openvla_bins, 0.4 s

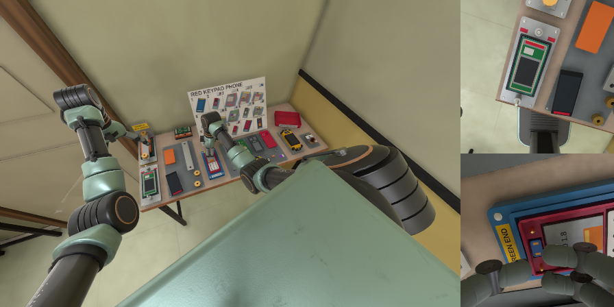R -122 -6 853, -17 58 79, 19 81 -55, 7, tips 0 -13 129, 12 12 131, -12 10 130. L -400 -8 599, 0 57 82, 82 -47 33, 126, tips 0 75 145, 12 -74 147, -12 -74 147. Base. Head -35 55. Camera 735, 0 -57 -82

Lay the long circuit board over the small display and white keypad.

131 126 127 128 130 131 23 128 125 128 128 132 128 128 132 129 128 128 128 128 128 128 255 128 128 128 128 128 128 128 128 128 128 128 128 128 128
